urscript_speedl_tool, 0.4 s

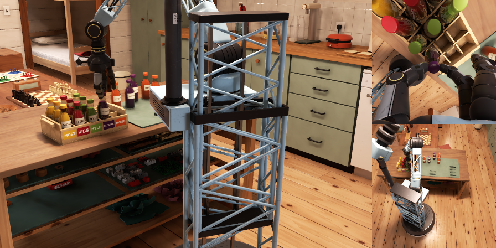R -371 479 1828, 1 100 8, 7 -8 99, 23, tips 0 -24 176, 30 95 176, 0 21 178, -30 95 176. Base. Camera 1464, 0 33 95, 100 0 0

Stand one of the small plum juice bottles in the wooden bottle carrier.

speedl(in_tool([0.000, -0.002, 0.034, 0.00, 0.00, 0.00]), a=5)
rq_move(242)
set_thumb([0.000, -0.002, -0.002])
set_index([0.000, 0.000, 0.000])
set_middle([0.000, 0.003, 0.000])
set_ring([0.000, 0.000, 0.000])
set_base([0.000, 0.000, 0.000])
